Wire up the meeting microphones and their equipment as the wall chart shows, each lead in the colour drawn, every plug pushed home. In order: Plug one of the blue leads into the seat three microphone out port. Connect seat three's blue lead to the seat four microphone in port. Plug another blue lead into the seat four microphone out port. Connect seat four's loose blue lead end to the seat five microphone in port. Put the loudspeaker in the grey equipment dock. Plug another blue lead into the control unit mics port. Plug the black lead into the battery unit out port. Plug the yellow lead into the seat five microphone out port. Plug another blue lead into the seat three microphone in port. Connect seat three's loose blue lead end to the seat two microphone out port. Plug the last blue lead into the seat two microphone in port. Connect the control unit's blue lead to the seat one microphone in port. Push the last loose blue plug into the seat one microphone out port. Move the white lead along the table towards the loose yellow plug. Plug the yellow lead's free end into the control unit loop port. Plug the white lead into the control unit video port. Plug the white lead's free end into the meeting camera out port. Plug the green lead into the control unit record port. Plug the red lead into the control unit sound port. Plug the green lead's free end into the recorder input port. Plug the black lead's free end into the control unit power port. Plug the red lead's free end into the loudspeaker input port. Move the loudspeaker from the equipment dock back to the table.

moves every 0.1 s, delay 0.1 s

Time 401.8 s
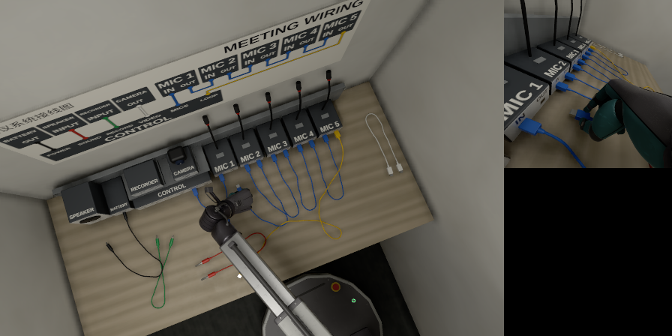C579 R486841290492595530596499529000t515537621i517562622m507532576r492529570l484529562e482787246

R496503515
R498501508
hold
hold
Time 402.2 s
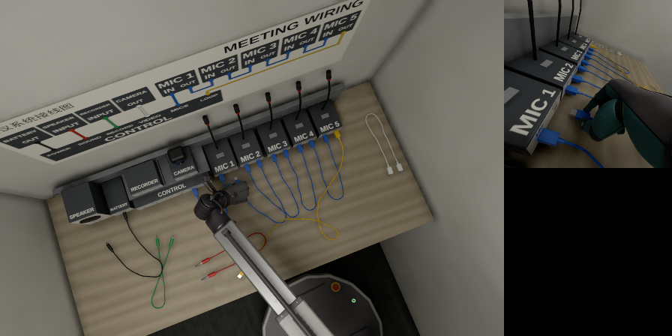C579 R484842296494595530597498524000t515537621i517562622m507532576r492529570l484529562e478789254

hold
hold
R500500501
R499500503500501500500
R499500505
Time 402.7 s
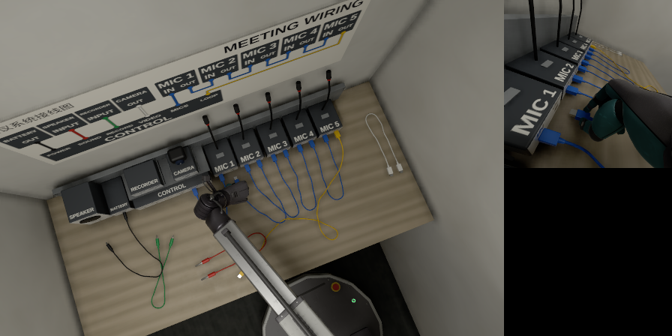C579 R484842297494595530597498524000t515537621i517562622m507532576r492529570l484529562e477789254

R498500506500501500500
R498500506499501500500
R498500505
R499500505500501500500
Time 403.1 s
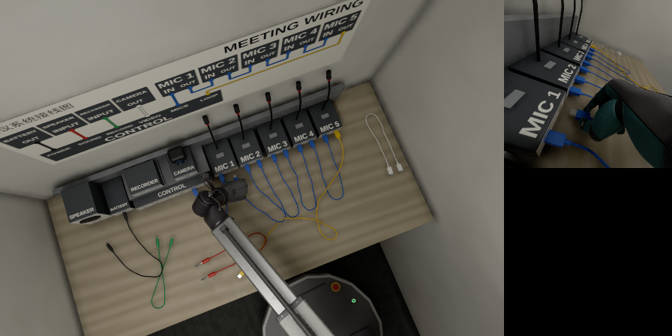C579 R483842299495595530597498522000t515537621i517562622m507532576r492529570l484529562e476789257

R499500505500501500500
R498500506
R498500505499501500500
R499500505
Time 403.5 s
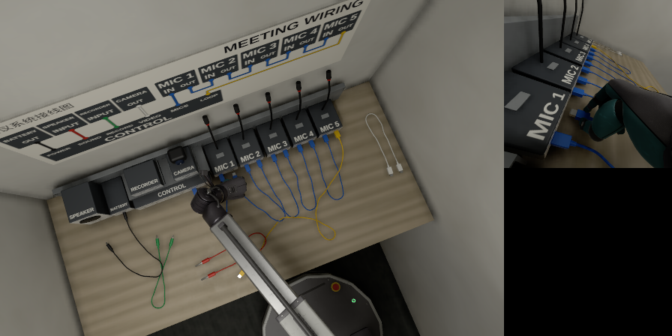C579 R482842301495595530598498521000t515537621i517562622m507532576r492529570l484529562e475789259

R499500505
R499500505
R499500505
R500500504
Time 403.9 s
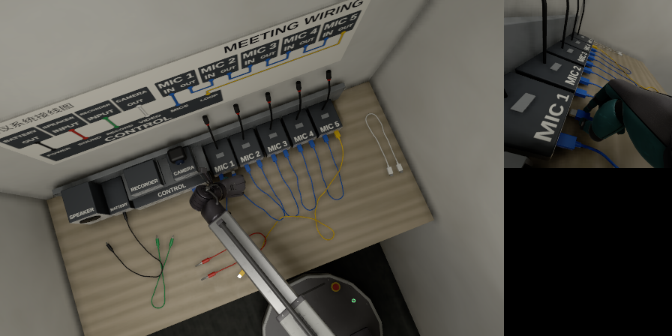C579 R481842303495596529598498521000t515537621i517562622m507532576r492529570l484529562e474789261

R500500504
R500500503
R500500503
R500500503
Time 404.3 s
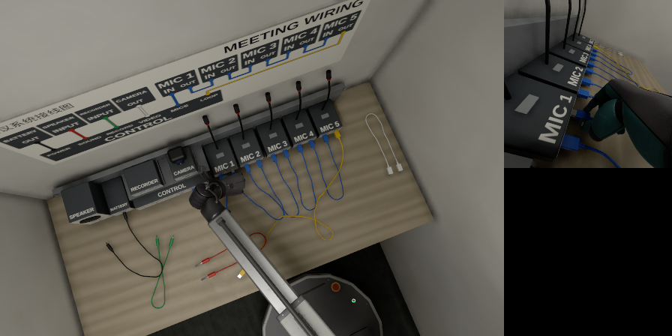C579 R481843304495596529598498521000t515537621i517563622m507532576r492529570l484529562e473789262

R499500504500501500500
R499500505500502500500
R499500506500503500500
R499500506500503500500
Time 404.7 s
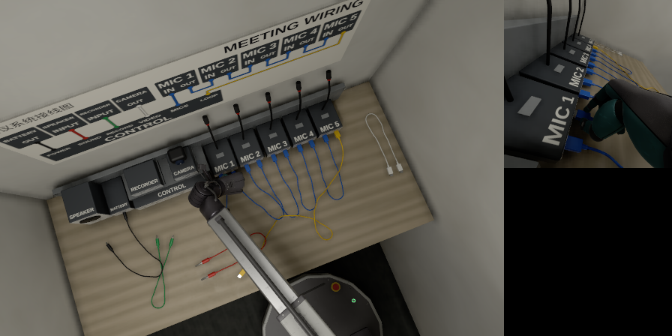C579 R480842305496596529598498518000t514537621i517563622m507532576r492529570l484529562e472789264

R499500506501503501500
R499500506
hold
R499500504500500500500
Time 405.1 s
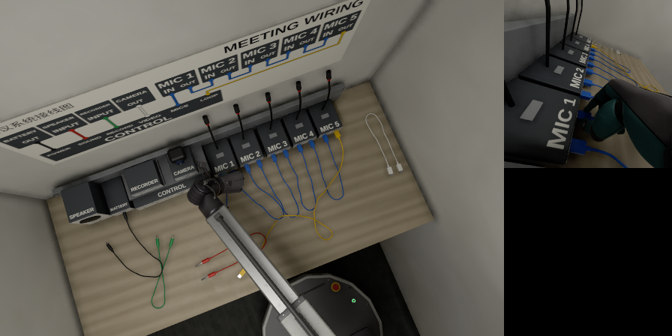C579 R480842306497595530599499515000t511538620i517563622m507532575r492529570l484529562e472789266

hold
hold
R500500503t504513495i502485496r500500499l500500501
R500500502t501500500i500501500r500501500l499500500
Rt500499500r500500499l501500500
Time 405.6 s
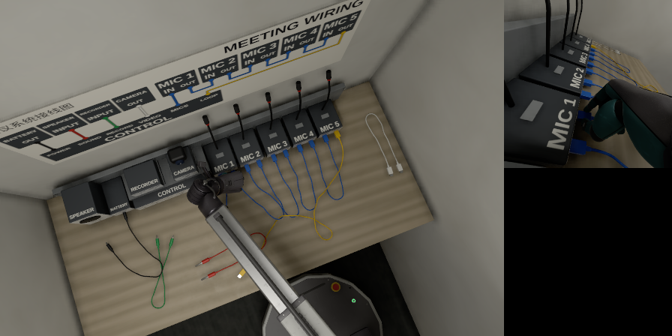C579 R480842306497595530599499515000t511538620i517564622m507532575r492529570l483529562e471789266

R501501501r500499500l501500500
Rt500499500i500499500r500499500l501500500
R502500499500499500500t501499500i500501500
R503501496503494502500t501496500i500504500
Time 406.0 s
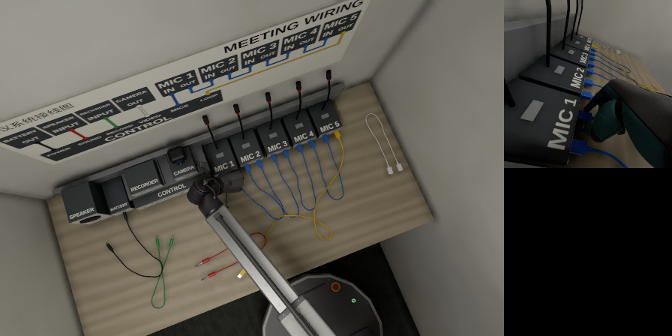C579 R480843306497595530599499515000t511536621i516565623m507532575r492528571l483529562e472790266

R506502492506488504500t501495500i500504500
R508502489507485505500m500501502r500501501l500501502
R508502489506486504500t502493501i499503500m499502505r499501503
R505501494504491503500m499503508l500502505
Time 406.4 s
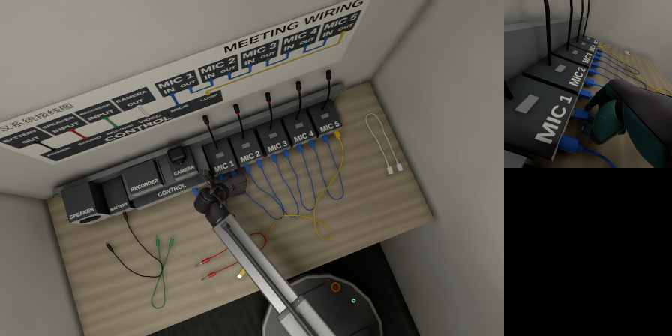C579 R482843303488593535596501529004t512531621i516569623m507532576r492528571l483529562e479790257

Rt503495501m499501504r499501503
Ri499500500m500501503r500501503
Ri499499500m500501503r500501503l500501503
Rr500501502
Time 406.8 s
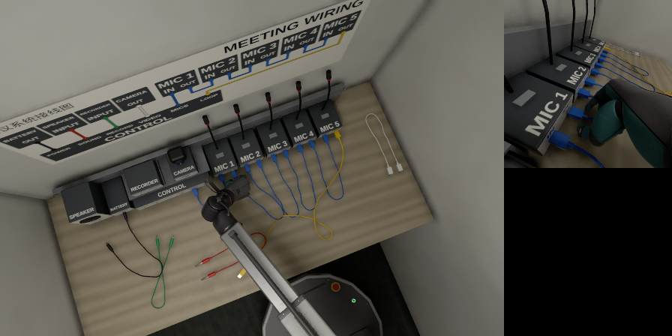C579 R483843302483591537593503537012t515525622i515571623m507535583r492530577l483531568e483791252

Rm500501503l500501502
Rt500501500i500501500m500501503r500501501l500502503
R501500500t500505500i500498500
R502500500
Rt500504500
Rt500504500i500497500
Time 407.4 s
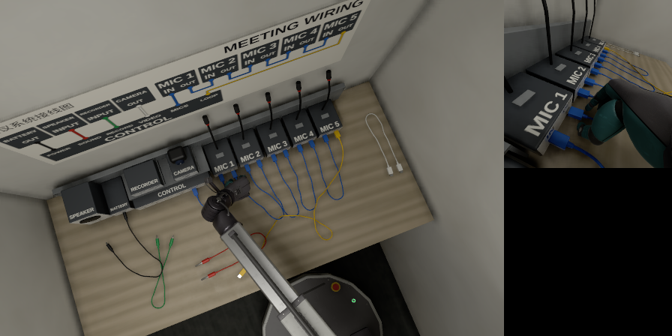C579 R483843301483591537593503537009t515529622i515569623m507536587r492532579l482532570e483791252

Rt500504500
Ri500497500
Rt500504500i501496499
Rt500504500i501496499
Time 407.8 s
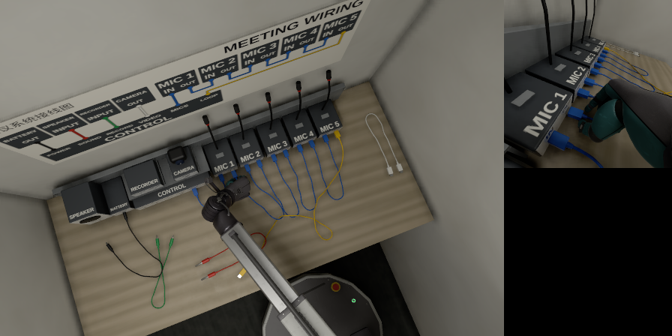C579 R483843302483591537593503537003t515533622i515566623m507536587r492532579l482532570e483791252

hold
Rt500503500i499502500
Rt500499500i499503501
R501500501i499503501
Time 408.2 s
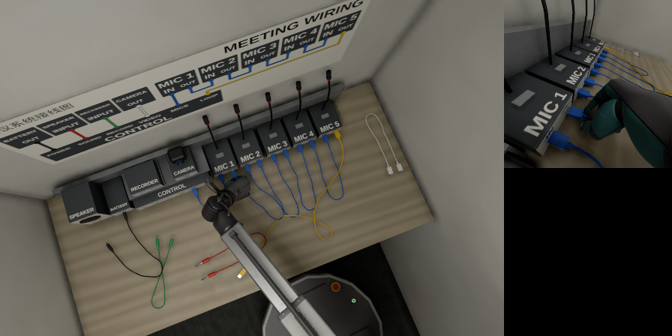C579 R483843301483591537593503537000t515536622i515565622m507536587r492532579l482532570e483791252

hold
Ri500497500
Ri500495499
Ri501495499
hold
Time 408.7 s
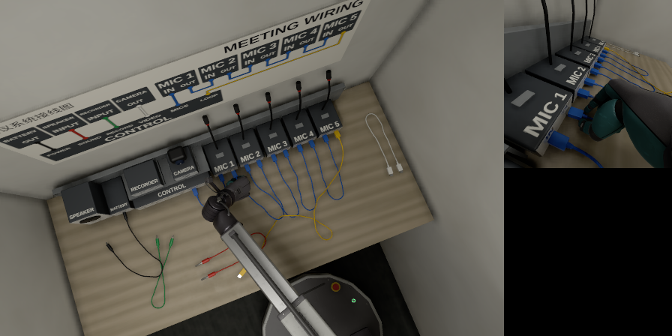C579 R483843302483591537593503537000t515535622i516564622m507536587r492532579l482532570e483791252

R501500499i500502500
Ri499503501
Ri499504501
hold
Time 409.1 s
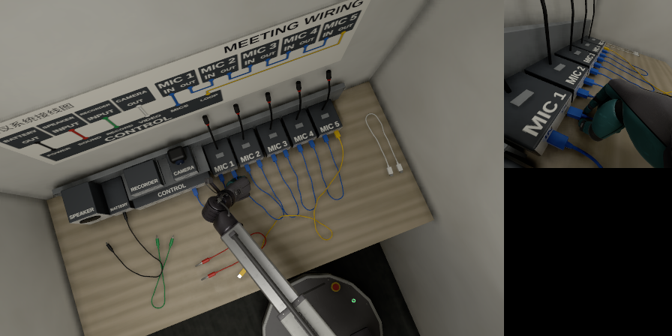C579 R483844301483591537593503537000t515535622i515564622m507536587r492532579l482532570e483791252

Ri500498500
Ri500496499
Ri501495499
hold
Ri499503501
Ri499504501
